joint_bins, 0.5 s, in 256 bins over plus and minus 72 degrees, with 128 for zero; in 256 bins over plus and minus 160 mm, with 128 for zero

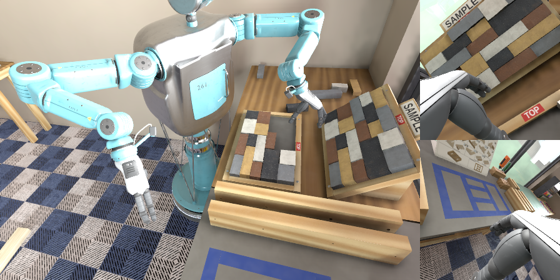R joints 58 112 -60 133 59 -53 66, 380 -475 164, 0 0 -100, 91 -42 0, 96, tips 15 -12 123, 21 106 124, 4 106 125. L joints 102 40 -106 118 55 -85 120, 495 173 94, -5 -15 -99, -81 -57 13, 95, tips 15 8 124, 21 -102 125, 4 -102 125. Torso joints 260. Base. Camera 812 -577 715, -58 47 -67, 69 71 -10

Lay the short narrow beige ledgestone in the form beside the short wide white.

128 128 128 128 128 128 128 255 128 128 128 128 128 128 128 128 128 139 170 128 146 124 134 114 253 128 128 128 128 128 128 128 128 128 127 128 128 128
